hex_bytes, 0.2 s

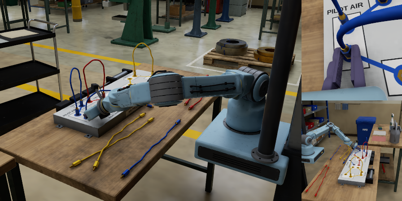R -259 618 1220, -74 53 42, 49 -1 87, 14. Base. Camera 685, 0 42 91, 100 -1 0

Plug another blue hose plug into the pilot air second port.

800800800800800800FEB800800800
